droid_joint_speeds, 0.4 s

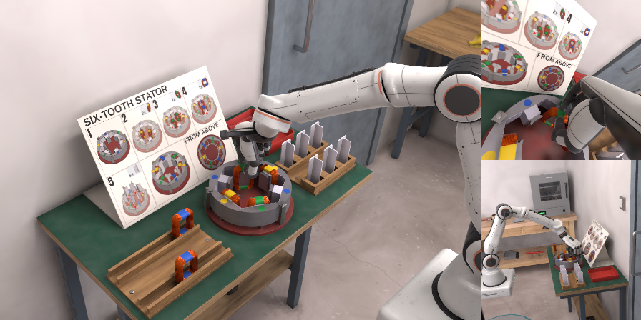R joints -18 20 102 -53 47 63, 680 124 63, -3 2 -100, 87 -49 -3, 4, tips 25 48 154, 26 84 156, 9 61 101, -14 57 90, -30 56 82. Torso joints 388. Base. Camera -103 924 961, 56 -56 -61, -68 -73 4

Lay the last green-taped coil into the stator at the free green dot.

[-0.07, -0.04, 0.16, -0.54, -0.11, 0.59, 1.00, 0.000, 0.000, 0.000, 0.000, 0.000, 0.000, 0.000, 0.000, -0.016, 0.000, 0.002, -0.016, -0.001, 0.005, -0.013, 0.000, 0.000, 0.000, 0.000]
